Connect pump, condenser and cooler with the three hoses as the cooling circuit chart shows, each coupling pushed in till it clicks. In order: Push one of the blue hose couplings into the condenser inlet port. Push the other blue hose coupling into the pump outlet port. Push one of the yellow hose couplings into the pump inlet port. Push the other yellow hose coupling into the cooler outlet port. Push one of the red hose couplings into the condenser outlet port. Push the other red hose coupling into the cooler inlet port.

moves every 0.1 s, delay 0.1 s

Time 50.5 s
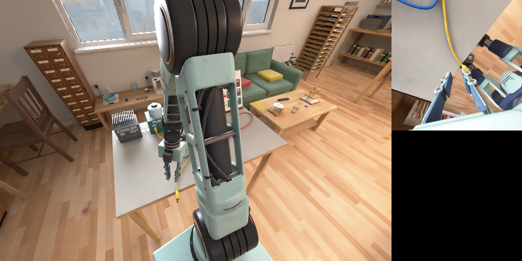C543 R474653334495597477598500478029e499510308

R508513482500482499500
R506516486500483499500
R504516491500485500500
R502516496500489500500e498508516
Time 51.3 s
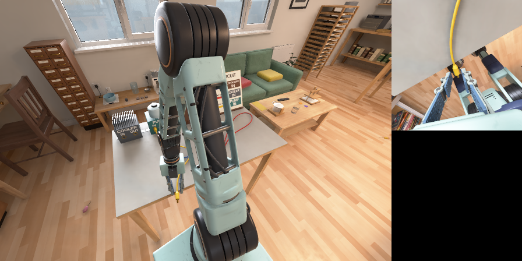C543 R478664326504597477599500515029e497515316

hold
R500500500
R500502499499500500500
R500504498498500500500
R500506498498500500500e503506510
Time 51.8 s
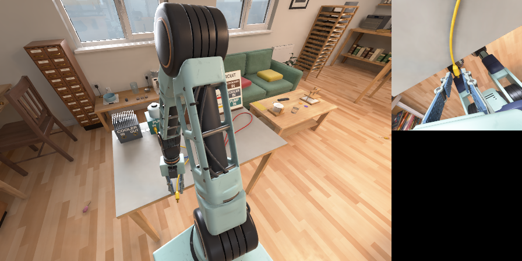C543 R478665326504597476599500515029e497516318

R500506498497499500500e504506512
R500505498e502506511
R500505498498500499500e501505509
R500506499
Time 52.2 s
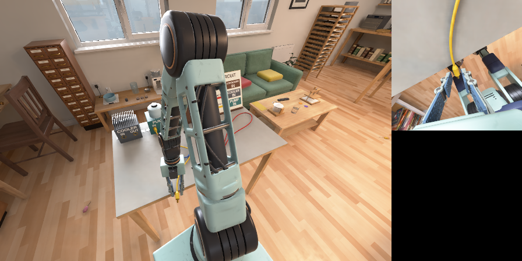C543 R478667325504596473599500516029e498518322

R500506500500500500500
R500506500
R500505501
R500505501
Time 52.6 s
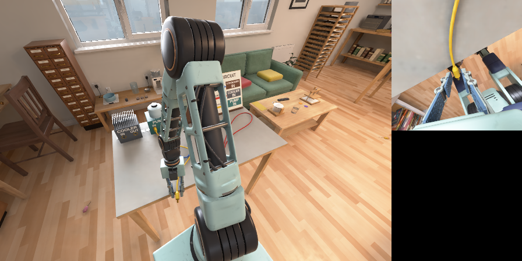C543 R478670325504596472599500515029e497520325

R500506500e503504507
R500506500
R500503500
R500501500
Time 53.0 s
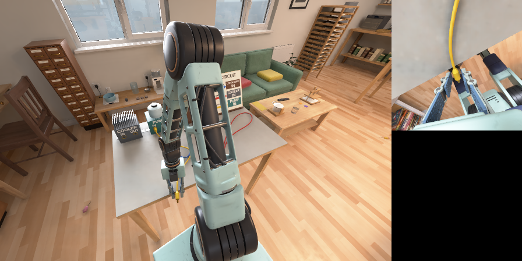C543 R477672325504596472599500516029e498522327

hold
hold
R500500500500500500471
hold
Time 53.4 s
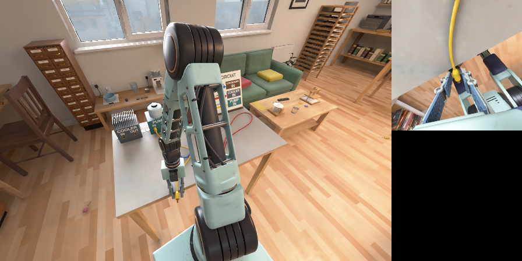C543 R478672325504596472599500515027e498522327

hold
hold
hold
hold
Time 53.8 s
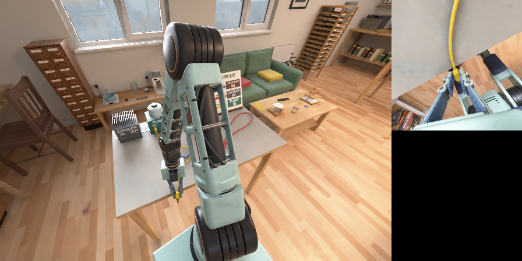C543 R478672325504596472599500516016e498522327

R500496500500501500500
R500487500500503500500
R499479500500507500500
R498478502500512500500
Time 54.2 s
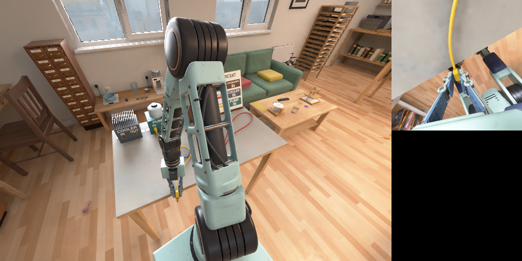C543 R477666325502596473600500508016e500518323

R496479504500515500500
R494479506499517500500
R491480508499519500500
R488483511500519500500
